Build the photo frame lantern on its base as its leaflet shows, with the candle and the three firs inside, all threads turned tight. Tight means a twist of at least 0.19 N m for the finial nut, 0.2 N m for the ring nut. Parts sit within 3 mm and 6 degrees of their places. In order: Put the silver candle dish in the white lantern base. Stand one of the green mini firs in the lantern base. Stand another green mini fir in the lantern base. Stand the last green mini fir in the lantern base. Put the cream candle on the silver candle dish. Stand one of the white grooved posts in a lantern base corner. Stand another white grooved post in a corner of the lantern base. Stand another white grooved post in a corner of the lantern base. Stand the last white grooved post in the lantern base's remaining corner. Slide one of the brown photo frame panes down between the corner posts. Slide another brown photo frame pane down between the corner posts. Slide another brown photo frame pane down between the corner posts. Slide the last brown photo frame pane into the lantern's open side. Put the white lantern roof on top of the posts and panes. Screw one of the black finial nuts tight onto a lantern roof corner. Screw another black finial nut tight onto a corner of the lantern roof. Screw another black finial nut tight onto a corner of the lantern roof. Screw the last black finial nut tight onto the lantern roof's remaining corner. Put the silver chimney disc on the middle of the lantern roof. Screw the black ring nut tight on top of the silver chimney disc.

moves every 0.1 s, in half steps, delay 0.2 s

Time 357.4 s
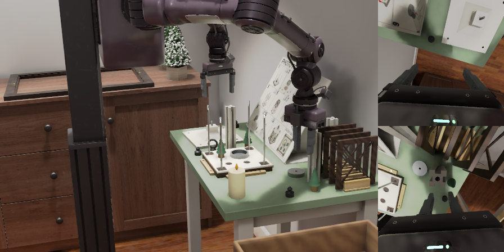C518 R575643613500600500567501426034e531535566 L519638770500600500410500456110e456534789

R506520492
hold
hold
hold
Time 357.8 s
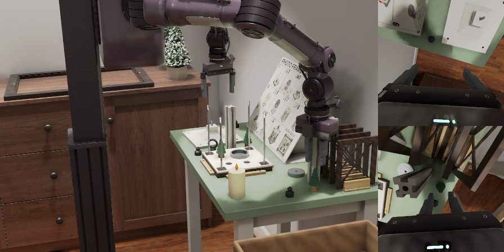C518 R579648610500600500567500425034e532538567 L519638770500600500410500456110e456534789

hold
R498508499
R498518499
R498532499
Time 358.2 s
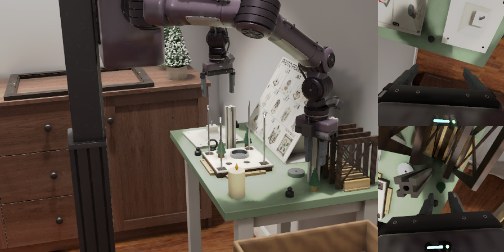C518 R579649610500600500567500425034e532538567 L519638770500600500410500456110e456534789

R500538500
R497534501
R498522499
R498510499
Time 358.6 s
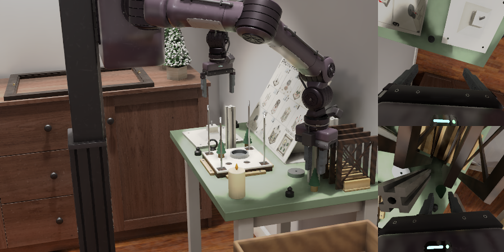C518 R579656610500600500567500425034e533542570 L519638770500600500410500456110e456534789

hold
hold
R496498498500500500466
hold
hold
